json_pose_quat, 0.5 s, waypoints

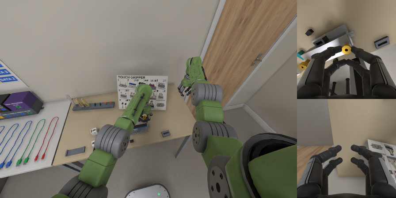R 663 -422 200, 1 -1 -100, -1 100 -1, 22, tips 18 -19 146, 18 19 147, -18 19 146, -18 -19 146. L 539 -77 134, -8 4 -100, -43 -90 0, 18, tips 18 16 146, 18 -17 146, -18 -6 143, -18 6 143. Base. Camera 113 -19 814, 66 -14 -74, -21 -98 0
{"right": {"position": [0.663, -0.422, 0.200], "rotation": [0.003, -0.003, 1.000, -0.003], "gripper": 0.022, "thumb": [0.018, -0.019, 0.146], "index": [0.018, 0.019, 0.147], "middle": [-0.018, 0.019, 0.146], "ring": [-0.018, -0.019, 0.146]}, "left": {"position": [0.539, -0.077, 0.134], "rotation": [0.010, -0.975, 0.220, 0.042], "gripper": 0.018, "thumb": [0.018, 0.016, 0.146], "index": [0.018, -0.017, 0.146], "middle": [-0.018, -0.006, 0.143], "ring": [-0.018, 0.006, 0.143]}, "base": [0.000, 0.000, 0.000]}

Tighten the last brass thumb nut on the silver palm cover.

{"right": {"position": [0.662, -0.422, 0.200], "rotation": [0.002, -0.007, 1.000, -0.003]}, "left": {"position": [0.554, -0.067, 0.134], "rotation": [0.031, -0.711, 0.701, 0.032], "gripper": 0.004, "thumb": [0.018, 0.012, 0.146], "index": [0.018, -0.010, 0.145], "middle": [-0.018, -0.010, 0.145], "ring": [-0.018, 0.010, 0.145]}}
